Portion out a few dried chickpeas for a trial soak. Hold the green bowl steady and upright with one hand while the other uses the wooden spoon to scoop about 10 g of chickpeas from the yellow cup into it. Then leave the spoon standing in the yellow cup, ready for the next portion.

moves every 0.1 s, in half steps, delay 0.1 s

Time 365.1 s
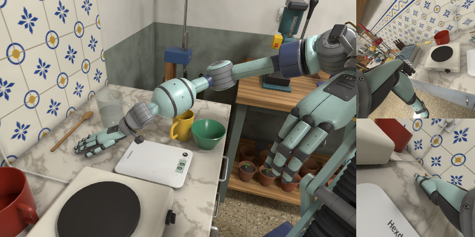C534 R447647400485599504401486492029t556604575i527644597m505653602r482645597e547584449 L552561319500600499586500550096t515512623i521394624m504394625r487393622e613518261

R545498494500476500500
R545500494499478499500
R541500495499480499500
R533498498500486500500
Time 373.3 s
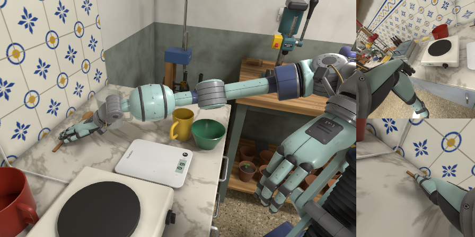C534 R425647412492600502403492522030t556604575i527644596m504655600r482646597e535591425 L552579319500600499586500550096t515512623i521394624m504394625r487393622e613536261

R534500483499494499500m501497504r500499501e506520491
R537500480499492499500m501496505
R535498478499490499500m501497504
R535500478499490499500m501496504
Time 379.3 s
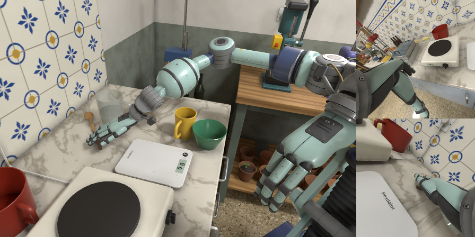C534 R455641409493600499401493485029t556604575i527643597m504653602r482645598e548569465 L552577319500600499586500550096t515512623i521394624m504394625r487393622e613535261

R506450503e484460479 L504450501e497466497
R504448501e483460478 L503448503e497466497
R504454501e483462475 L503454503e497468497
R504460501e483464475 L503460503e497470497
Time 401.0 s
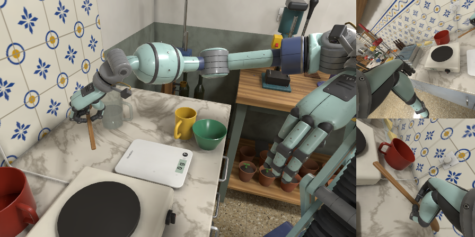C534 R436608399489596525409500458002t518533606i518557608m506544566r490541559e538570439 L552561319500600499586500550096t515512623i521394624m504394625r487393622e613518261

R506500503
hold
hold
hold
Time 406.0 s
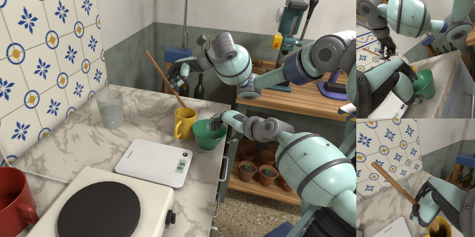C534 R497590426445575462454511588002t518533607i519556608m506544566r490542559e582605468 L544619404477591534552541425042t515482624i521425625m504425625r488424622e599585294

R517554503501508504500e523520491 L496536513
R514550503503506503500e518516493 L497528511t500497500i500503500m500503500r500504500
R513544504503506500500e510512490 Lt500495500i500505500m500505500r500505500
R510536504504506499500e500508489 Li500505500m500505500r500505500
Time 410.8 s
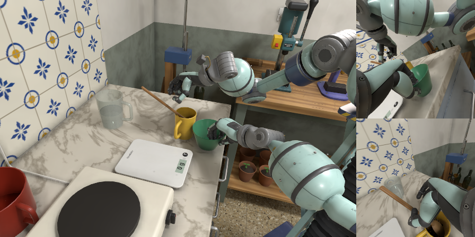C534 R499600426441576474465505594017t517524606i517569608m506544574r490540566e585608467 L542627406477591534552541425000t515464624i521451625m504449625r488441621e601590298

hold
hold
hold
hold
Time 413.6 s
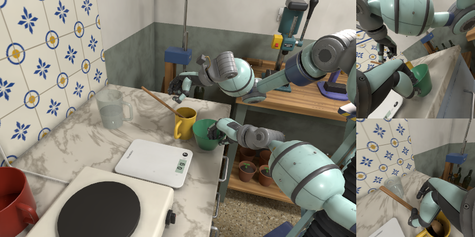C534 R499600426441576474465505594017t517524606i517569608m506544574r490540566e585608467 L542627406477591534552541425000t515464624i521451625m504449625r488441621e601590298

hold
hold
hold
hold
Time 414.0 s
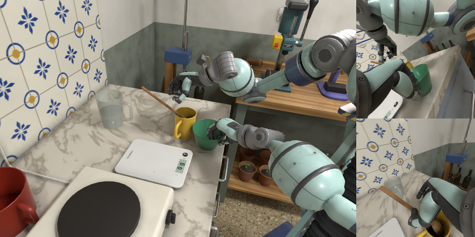C534 R499600426441576474465505594017t517524606i517569608m506544574r490540566e585608467 L542627406477591534552541425000t515464624i521451625m504449625r488441621e601590298

hold
hold
hold
hold
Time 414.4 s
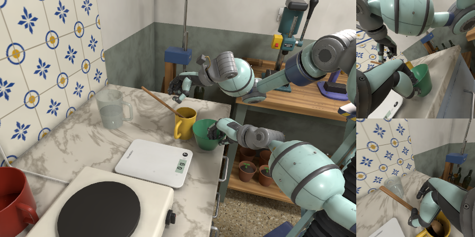C534 R499600426441576474465505594017t517524606i517569608m506544574r490540566e585608467 L542627406477591534552541425000t515464624i521451625m504449625r488441621e601590298

hold
hold
hold
hold
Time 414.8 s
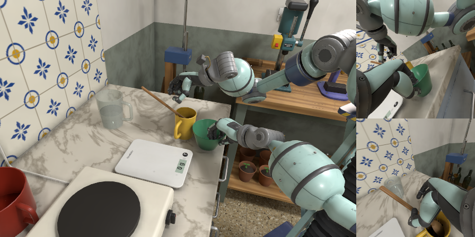C534 R499600426441576474465505594017t517524606i517569608m506544574r490540566e585608467 L542627406477591534552541425000t515464624i521451625m504449625r488441621e601590298

hold
hold
hold
hold
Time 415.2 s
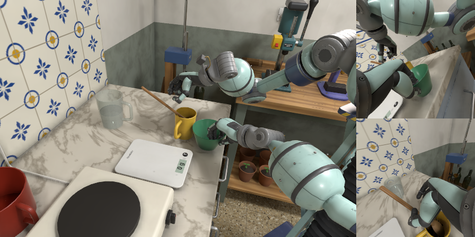C534 R499600426441576474465505594017t517524606i517569608m506544574r490540566e585608467 L542627406477591534552541425000t515464624i521451625m504449625r488441621e601590298

hold
hold
hold
hold
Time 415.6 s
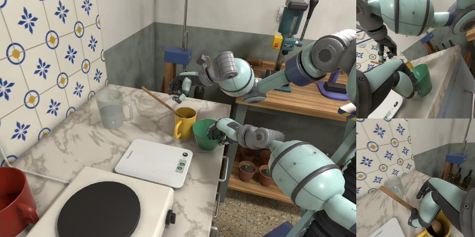C534 R499600426441576474465505594017t517524606i517569608m506544574r490540566e585608467 L542627406477591534552541425000t515464624i521451625m504449625r488441621e601590298

hold
hold
hold
hold
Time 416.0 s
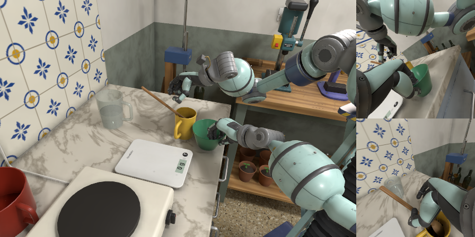C534 R499600426441576474465505594017t517524606i517569608m506544574r490540566e585608467 L542627406477591534552541425000t515464624i521451625m504449625r488441621e601590298

hold
hold
hold
hold
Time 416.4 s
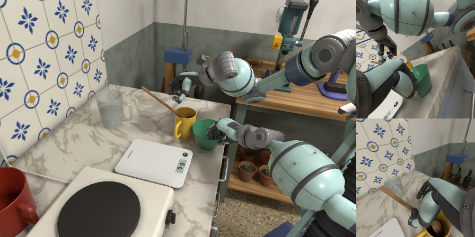C534 R499600426441576474465505594017t517524606i517569608m506544574r490540566e585608467 L542627406477591534552541425000t515464624i521451625m504449625r488441621e601590298

hold
hold
hold
hold
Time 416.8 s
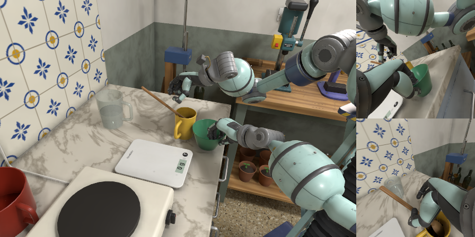C534 R499600426441576474465505594017t517524606i517569608m506544574r490540566e585608467 L542627406477591534552541425000t515464624i521451625m504449625r488441621e601590298

hold
hold
hold
hold
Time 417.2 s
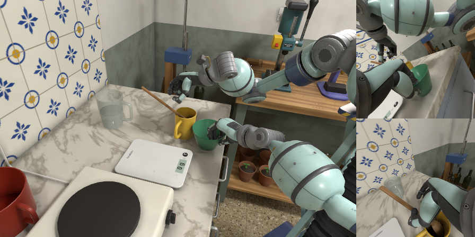C534 R499600426441576474465505594017t517524606i517569608m506544574r490540566e585608467 L542627406477591534552541425000t515464624i521451625m504449625r488441621e601590298

hold
hold
hold
hold
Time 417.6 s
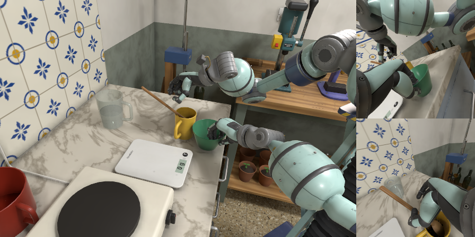C534 R499600426441576474465505594017t517524606i517569608m506544574r490540566e585608467 L542627406477591534552541425000t515464624i521451625m504449625r488441621e601590298

hold
hold
hold
hold
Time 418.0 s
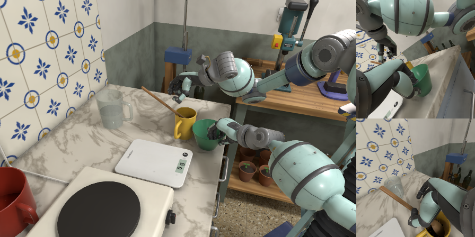C534 R499600426441576474465505594017t517524606i517569608m506544574r490540566e585608467 L542627406477591534552541425000t515464624i521451625m504449625r488441621e601590298

hold
hold
hold
hold
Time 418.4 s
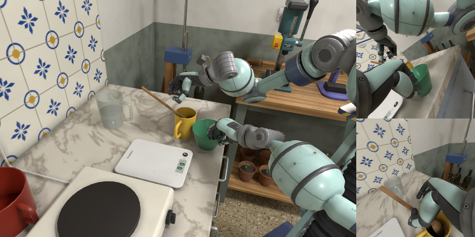C534 R499600426441576474465505594017t517524606i517569608m506544574r490540566e585608467 L542627406477591534552541425000t515464624i521451625m504449625r488441621e601590298

hold
hold
hold
hold
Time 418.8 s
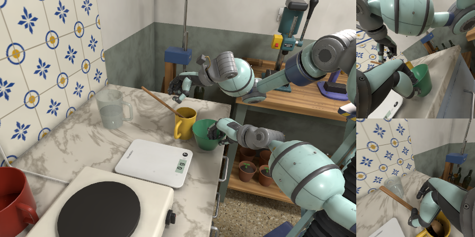C534 R499600426441576474465505594017t517524606i517569608m506544574r490540566e585608467 L542627406477591534552541425000t515464624i521451625m504449625r488441621e601590298

hold
hold
hold
hold
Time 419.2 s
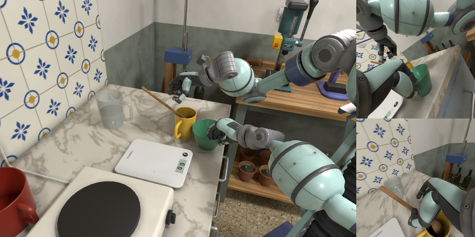C534 R499600426441576474465505594017t517524606i517569608m506544574r490540566e585608467 L542627406477591534552541425000t515464624i521451625m504449625r488441621e601590298

hold
hold
hold
hold
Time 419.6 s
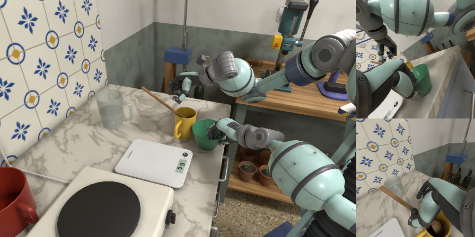C534 R499600426441576474465505594017t517524606i517569608m506544574r490540566e585608467 L542627406477591534552541425000t515464624i521451625m504449625r488442621e601590298

hold
hold
hold
hold
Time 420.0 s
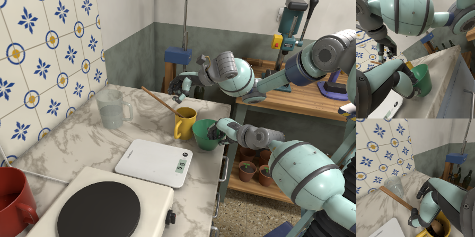C534 R499600426441576474465505594017t517524606i517569608m506544574r490540566e585608467 L542627406477591534552541425000t515464624i521451625m504449625r488442621e601590298

hold
hold
hold
hold
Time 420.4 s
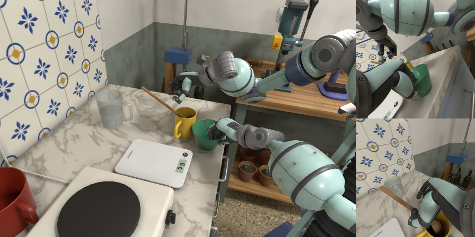C534 R499600426441576474465505594017t517524606i517569608m506544574r490540566e585608467 L542627406477591534552541425000t515464624i521451625m504449625r488442621e601590298

hold
hold
hold
hold
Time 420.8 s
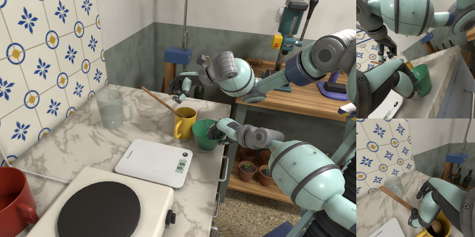C534 R499600426441576474465505594017t517524606i517569608m506544574r490540566e585608467 L542627406477591534552541425000t515464624i521451625m504449625r488442621e601590298

hold
hold
hold
hold
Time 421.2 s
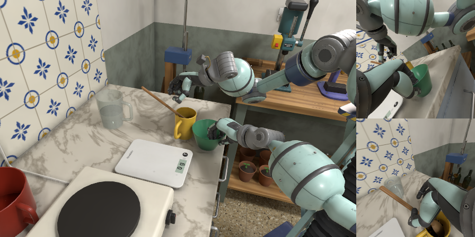C534 R499600426441576474465505594017t517524606i517569608m506544574r490540566e585608467 L542627406477591534552541425000t515464624i521450625m504449625r488442621e601590298

hold
hold
hold
hold
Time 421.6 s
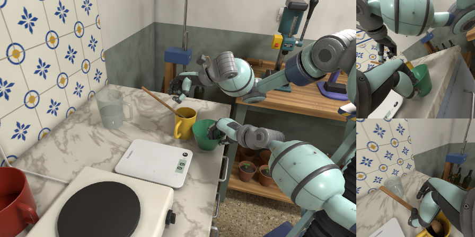C534 R499600426441576474465505594017t517524606i517569608m506544574r490540566e585608467 L542627406477591534552541425000t515464624i521450625m504449625r488442621e601590298

hold
hold
hold
hold
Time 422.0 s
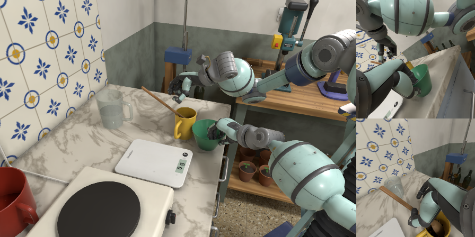C534 R499600426441576474465505594017t517524606i517569608m506544574r490540566e585608467 L542627406477591534552541425000t515464624i521450625m504449625r488442621e601590298

hold
hold
hold
hold
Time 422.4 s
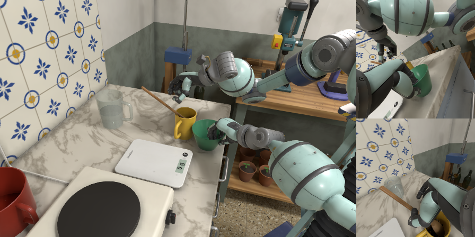C534 R499600426441576474465505594017t517524606i517569608m506544574r490540566e585608467 L542627406477591534552541425000t515464624i521450625m504449625r488442621e601590298

hold
hold
hold
hold
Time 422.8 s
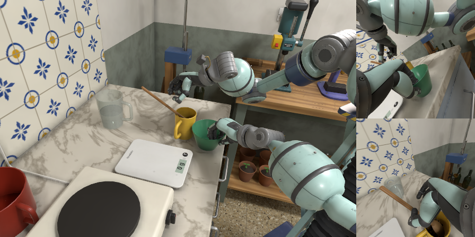C534 R499600426441576474465505594017t517524606i517569608m506544574r490540566e585608467 L542627406477591534552541425000t515464624i521450625m504449625r488442621e601590298

hold
hold
hold
hold
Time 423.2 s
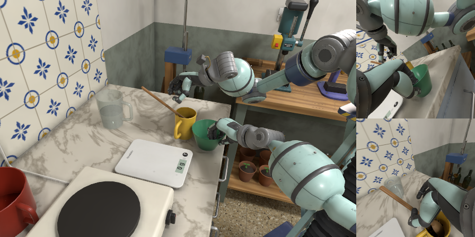C534 R499600426441576474465505594017t517524606i517569608m506544574r490540566e585608467 L542627406477591534552541425000t515464624i521450625m504449626r488442621e601590298

hold
hold
hold
hold
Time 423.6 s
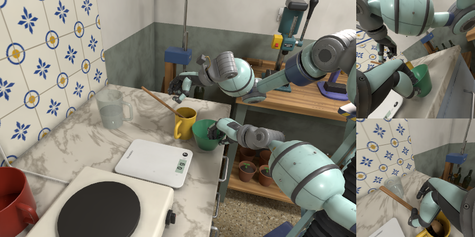C534 R499600426441576474465505594017t517524606i517569608m506544574r490540566e585608467 L542627406477591534552541425000t515464624i521450625m504449626r488442621e601590298

hold
hold
hold
hold
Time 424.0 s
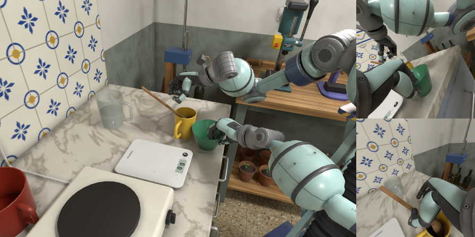C534 R499600426441576474465505594017t517524606i517569608m506544574r490540566e585608466 L542627406477591534552541425000t515464624i521450625m504449626r488441621e601590298

hold
Rt500499503i499503504m500500502
Rt501491511i499512513m499502517r500499510
Rt500478517i501526517m498520540r499505533
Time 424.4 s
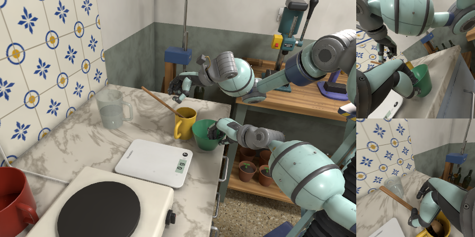C534 R499600426441576474465505594018t517524607i517570609m506544575r490540566e585608466 L542627406477591534552541425000t515464624i521450626m504449626r488441621e601590298

Rt500469513i504527511m498544544r497537552
Rt498474505i505520502m499553530r498563542
Rt498486499i503510498m500536511r499551520
Rm500522501r499531501
